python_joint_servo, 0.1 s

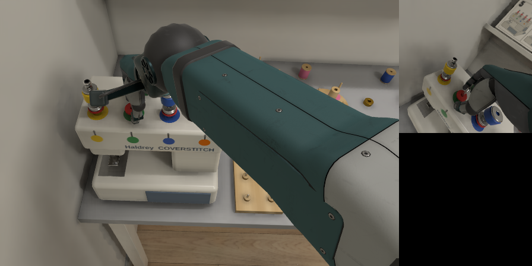R joints 13 14 94 33 18, 645 -108 256, 11 17 -98, 89 -46 3, 22, tips 15 21 124, 15 72 126, 6 44 74. Torso joints 470. Base. Camera 317 71 687, 38 -43 -82, -71 -71 4
arm.servo_j([0.225, 0.236, 1.639, 0.570, 0.315])
arm.gripper.move(0.022)
arm.move_thumb(0.015, 0.021, 0.124)
arm.move_index(0.015, 0.072, 0.126)
arm.move_middle(0.006, 0.044, 0.074)
torso.move(0.470)
base.move(0.000, 0.000, 0.000)

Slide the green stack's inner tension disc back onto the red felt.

arm.servo_j([0.224, 0.230, 1.619, 0.596, 0.315])
arm.move_thumb(0.015, 0.020, 0.124)
